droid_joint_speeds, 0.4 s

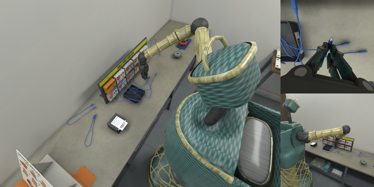R joints 127 63 25 107 -78 -59 50, 628 -487 886, -9 2 -100, -33 -94 1, 11. Torso joints 711. Base. Camera 147 337 1912, 33 -49 -81, -86 -51 -4

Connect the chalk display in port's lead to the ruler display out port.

[0.29, -0.08, 0.09, 0.27, -0.02, -0.15, -0.01, 1.00, -0.004, 0.000, 0.000, 0.000]
